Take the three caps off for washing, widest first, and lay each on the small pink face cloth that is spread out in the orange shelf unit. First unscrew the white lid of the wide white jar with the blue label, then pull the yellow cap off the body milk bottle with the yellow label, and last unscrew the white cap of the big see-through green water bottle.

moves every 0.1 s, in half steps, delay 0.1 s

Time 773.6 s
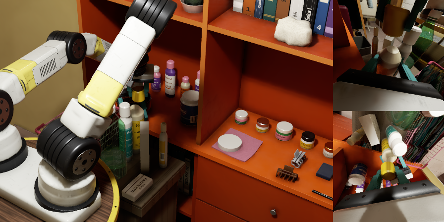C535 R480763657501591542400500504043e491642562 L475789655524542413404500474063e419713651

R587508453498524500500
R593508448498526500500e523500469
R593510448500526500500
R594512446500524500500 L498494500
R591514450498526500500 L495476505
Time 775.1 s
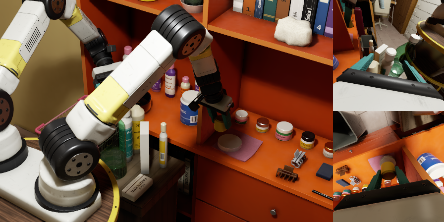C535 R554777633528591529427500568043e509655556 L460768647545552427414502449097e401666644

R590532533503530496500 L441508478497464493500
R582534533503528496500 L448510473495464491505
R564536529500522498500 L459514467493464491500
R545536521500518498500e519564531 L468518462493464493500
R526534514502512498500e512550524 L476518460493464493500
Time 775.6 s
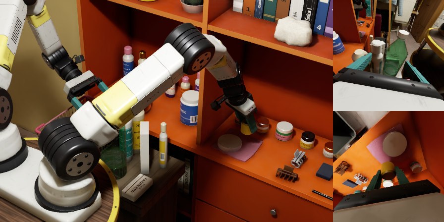C535 R575785640535591523444501583043e514669565 L448771641569546444435505424108e386660644

R511532508 L482518461491464492500
R503532507 L486516461491466494500
R503534507 L487514466492470497500
R501532504 L490512472494478499500
R502526502 L493508481496486499500
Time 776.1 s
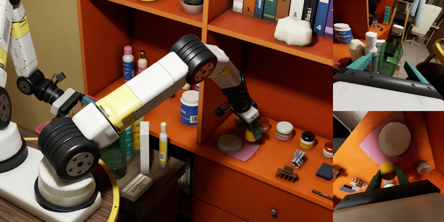C535 R579795643536591521449500586043e517679569 L443776631586538466463501407108e374663647

R500516500 L496502489498492500500
L499500496500498500500
R498498498
hold
hold
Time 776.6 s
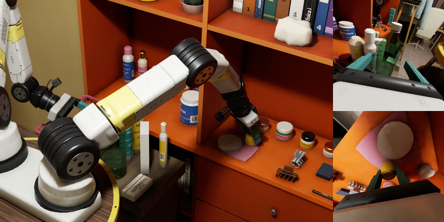C535 R580799644537591522449500586043e517682571 L442777629588538472469500405108e371664648

hold
hold
L500498500
hold
hold
R498498500500500500515
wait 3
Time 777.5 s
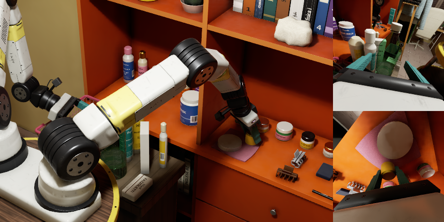C535 R579799644536591522449500586043e517682571 L443777629588538471469500405108e371664647

L500500498
hold
hold
R499484496 L505502495500496498500
R497464495 L516508490500490500500
R487440492502504502500 L526516488500484500500
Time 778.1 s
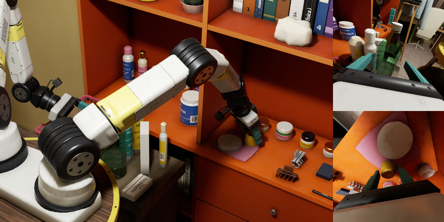C535 R579797643536591522449500586058e517679570 L444778629589537473471500404108e371666648

R474426484503510505500 L535520485500478500497
R456424473507518507500 L535520485500476500500
R437434461508526511500e471424469 L528516488500480500500
R424444455510530514500e467426468 L524512492500482500500
R417452452510532516500 L519508495500482500500
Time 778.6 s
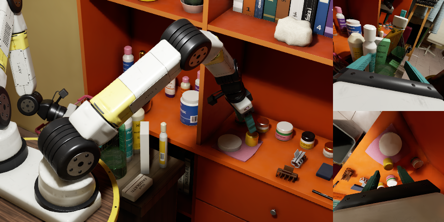C535 R570780638535591521461493592058e511663564 L452783626592537489488500401108e373673652

R410458453510532516500 L517506497502484500500
R405462458508530515497 L516506499502484500500
R403462464506530515500 L517506497500484500500
R401464474506530515500 L512504498500486500460
R398464481504530515500 L506504499500492500460
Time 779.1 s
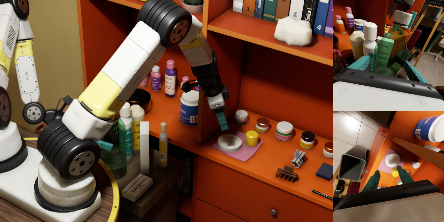C535 R546769627528594520490482598058e497644557 L457785625593537503503500400105e377680655

R396466489504530515500 L502502498500496500460
R395468495502530514500e459470491 L502502498500498500490
R395468497500530514500 L502502500500500500490
R395468499500530514500 L502502500500502500490
R394468501500528514500
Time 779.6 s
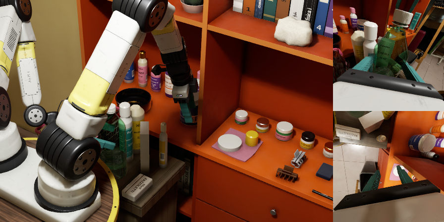C535 R518760624522596516520479596055e482633553 L458785625592537507508500400091e378681655

R394470501500528514500
R396470501498528514500
R397470499496528514500
R395470499496530514500
R395470497493530515500
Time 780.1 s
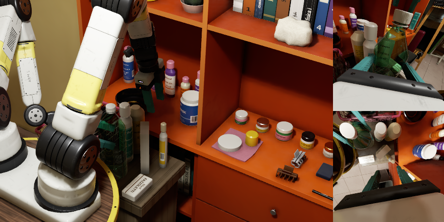C535 R490751625514598511548484586055e471627551 L458785625593537506507500400091e378681655

R395470497493528515500
R401470496494526513500e483496503
R408474495492524511500
R428480496492520511500
R448484498494514509500
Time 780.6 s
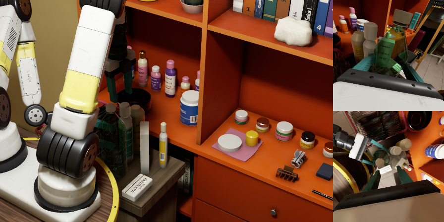C535 R460743625503600502571497570055e463624551 L458785625593537506507500400091e378681655

R468490497497508506500
hold
hold
hold
hold
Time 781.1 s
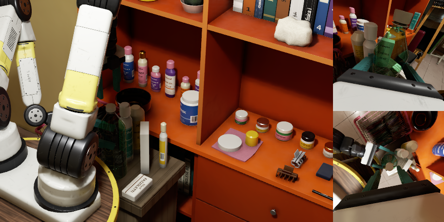C535 R455741625500600500575500566055e462624552 L458785625593537506507500400091e378681655

R502518498500500500497
R502538498
R502550498
R502550498
R502544498
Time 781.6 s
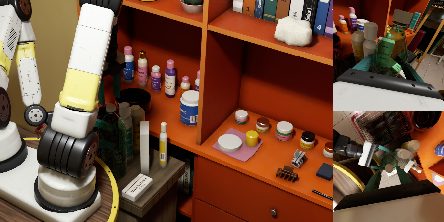C535 R455750625500600499575501566052e463627558 L458785625593537506507500400091e378681655

R502534498
R500518498
hold
R500498498502500500497
R500498498502500500460
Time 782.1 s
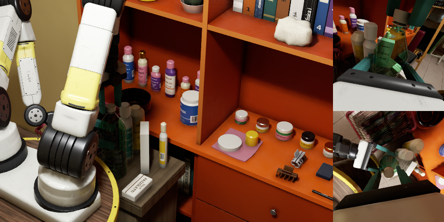C535 R455756625500600499575501566052e464629561 L458785625593537506507500400091e378681655

R500498498500500500460
R500498498500500500460
R500500498500500500460
R501500496500500500468
hold
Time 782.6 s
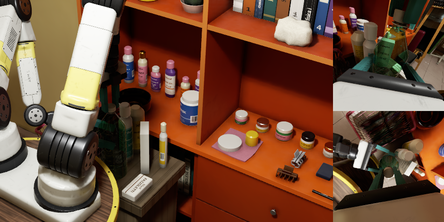C535 R456756625500600500575501566032e464628560 L458785625593537506507500400091e378681655

R501500496500496500500
R500500498500476500500
R500500498500450500500
R500500498500424500500
R500500498500406500500e530510501 L500502498
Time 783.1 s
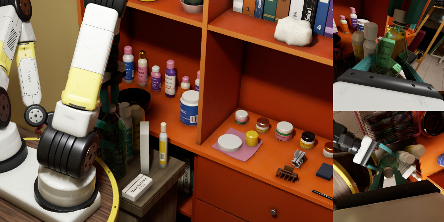C535 R455756625500600499557501582031e465629560 L458785625592537507508500400091e378681656

R500498498500398500500e535512500
R500498498502398500500e533512499
R500500498502400500500e530512501
R500500500500400500500e530512503
R502500500500400500500e530514503
